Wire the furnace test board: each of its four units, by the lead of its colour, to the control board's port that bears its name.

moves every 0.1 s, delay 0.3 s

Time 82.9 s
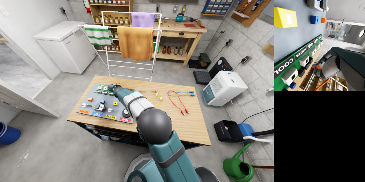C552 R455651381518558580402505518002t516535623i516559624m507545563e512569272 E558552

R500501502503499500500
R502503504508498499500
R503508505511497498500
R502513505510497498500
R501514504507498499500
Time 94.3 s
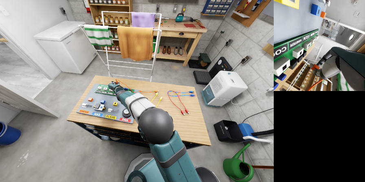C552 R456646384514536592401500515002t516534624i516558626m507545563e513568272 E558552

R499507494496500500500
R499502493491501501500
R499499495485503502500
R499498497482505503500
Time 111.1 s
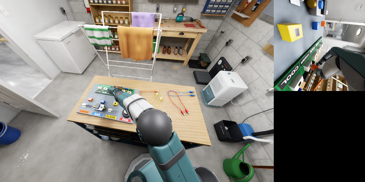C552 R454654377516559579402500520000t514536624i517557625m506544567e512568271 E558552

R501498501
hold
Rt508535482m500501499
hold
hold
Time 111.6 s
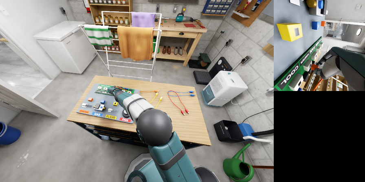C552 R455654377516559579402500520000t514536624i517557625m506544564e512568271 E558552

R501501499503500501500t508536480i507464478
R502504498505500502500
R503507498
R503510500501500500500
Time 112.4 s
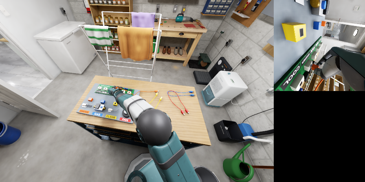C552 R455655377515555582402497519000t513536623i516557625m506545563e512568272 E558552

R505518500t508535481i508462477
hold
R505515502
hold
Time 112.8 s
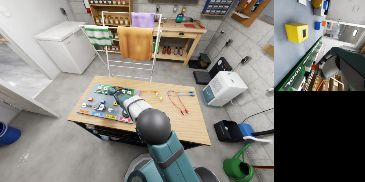C552 R455657377514554583402496519000t512537623i516558626m506545563e511569273 E558552

hold
R505514500
R504514499
R503514500
hold
R503514501
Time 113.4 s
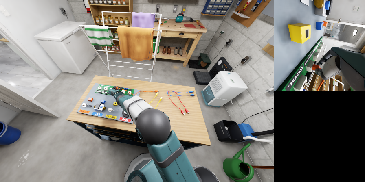C552 R455657377514554583402496520000t511538622i516558626m506545563e511570273 E558552

R503514502
R504514502
R505515502
R505514501
R503507501
R501500501
R501497501
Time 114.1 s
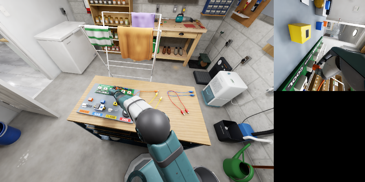C552 R455657377514554583402496520000t510538622i516558626m506545563e511570273 E558552

R501496501
hold
R501497500
hold
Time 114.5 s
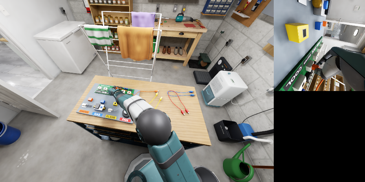C552 R455656376515556582402498520000t513537623i516558626m506545563e512569271 E558552

Rt506535482
Rt504527488i505470485
Rt501510497i501489496
Rt500499500i500501500
Rt500497500i500503500
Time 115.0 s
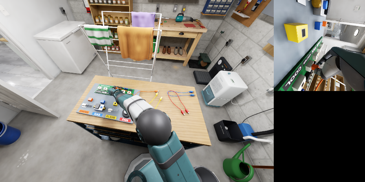C552 R455656376515556582402498519000t513537623i517558626m506545563e512568271 E558552

Rt500496500i500505500
Rt500490500i499510499m500499505
Rm500499504
Rt501494501i499505500m500499508
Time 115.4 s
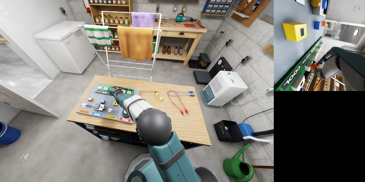C552 R455655377515555582402498519005t514533623i516561626m506545563e512568271 E558552

R500499499
R499492495500499500500m500500503
R498483490m500500502
R498472486500499500500m500500502
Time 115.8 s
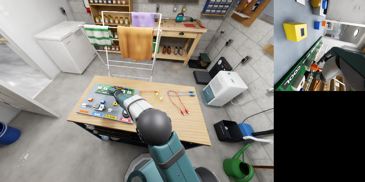C552 R455656376515556582402498520016t514525624i515569625m506543569e512568271 E558552

R498464485500498500500
R498464488t501500500m500500502
R499470493
R500483497
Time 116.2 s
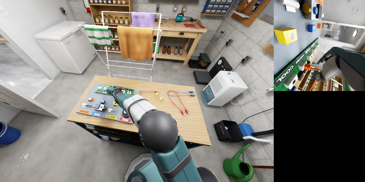C552 R454645371513555582402498518016t515525624i515569626m506543573e514560265 E558552

Rm500501501
hold
hold
hold
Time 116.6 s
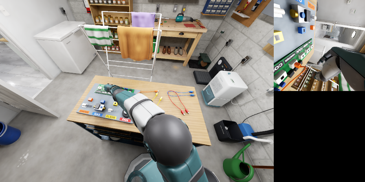C552 R454637369513556582401498517016t515525624i515569626m506543574e516556262 E558552

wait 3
R496499481493501503500t500499500
R493498462485503506500
R490496447480505508500
R489497444479506508500
R490499451481505506500
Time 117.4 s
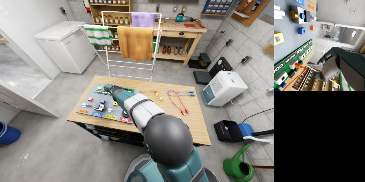C552 R453637364512561578402496518017t515525624i515569626m506544574e517553257 E558552

R492499461485504504500
R495499478491503502500
R498500492
hold
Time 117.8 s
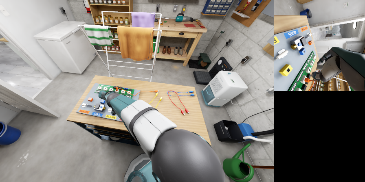C552 R449637345510579560404493526017t515524624i515569626m506544574e518547250 E558552

R499500499
hold
hold
hold
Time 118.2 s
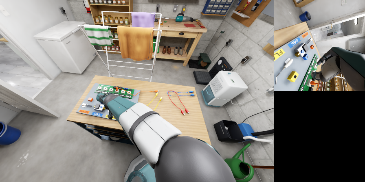C552 R448637339510584553405493529017t515524624i515569626m506544574e519546248 E558552

R500500500500500500500
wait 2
B500500497
B500500489
B500500477
B500500464
R501499500 B500500452
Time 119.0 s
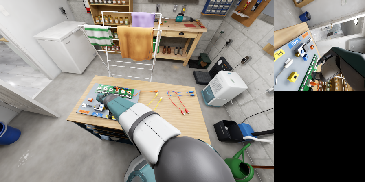C552 R448637339510584553405493529017t515524624i515569626m506544574e519546248 E558552

B500500442
R501500500 B500500434
B500500428
R501500500 B500500423
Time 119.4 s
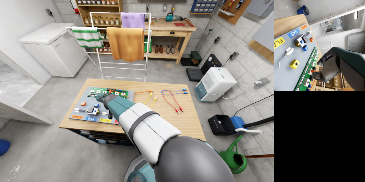C552 R448637339510584553405493529017t515524624i515569626m506544574e519546248 E558552

B500500421
B500500420
B500500422
B500500425
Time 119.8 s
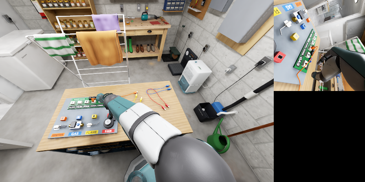C552 R448637339510584553405493529017t515524624i515569626m506544574e520545248 E558552

B500500431
B500500439
B500500448
R499501499 B500500459
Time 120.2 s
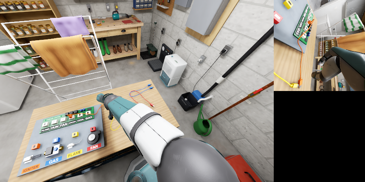C552 R450636337510584553405493529017t515524624i515569626m506544574e523544244 E558552

B500500470
R500500498 B500500483
R498501498 B498500494
B492500500
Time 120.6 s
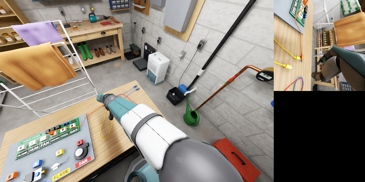C552 R450636336510584553405493529017t515524624i515569626m506544574e522544243 E558552

B481500501
B469500500
B458500500
B449500500
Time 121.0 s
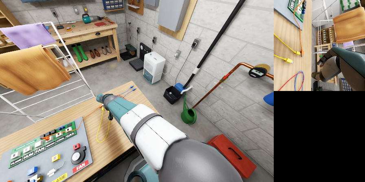C552 R449636336510584553405493529017t515524624i515569626m506544574e521544243 E558552

B441500500
B436500499
B433500499
B432500499
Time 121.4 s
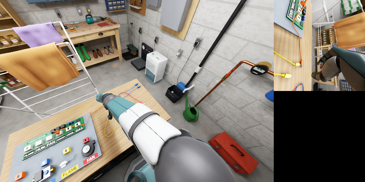C552 R448637338510584553405493529017t515524624i515569626m506544574e519545247 E558552

B433500499
B436500499
B441500499
B449500499
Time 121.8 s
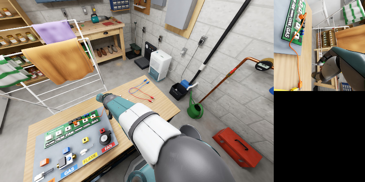C552 R448637338510584553405493529017t515524624i515569626m506544574e519546247 E558552

B457500500
B468500500
B479500500
B491500501
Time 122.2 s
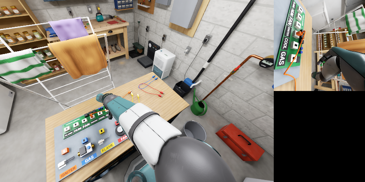C552 R449637338511584553405494529017t515524624i515569626m506544574e522545246 E558552

B498500506
B501500515
B501500528
R499499496 B500500540
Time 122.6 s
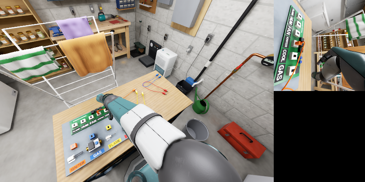C552 R449636337510584554405493529017t515524624i515569626m506544574e521545246 E558552

B500500551
B500500559
R500501499 B500500567
B500500573
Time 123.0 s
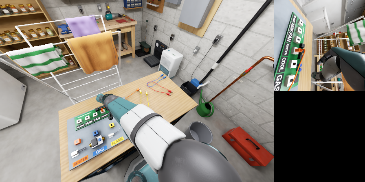C552 R449636336510584553405493529017t515524624i515569626m506544574e521544244 E558552

R499500497 B500500578
B500500580
B500500580
R500500498 B500500579
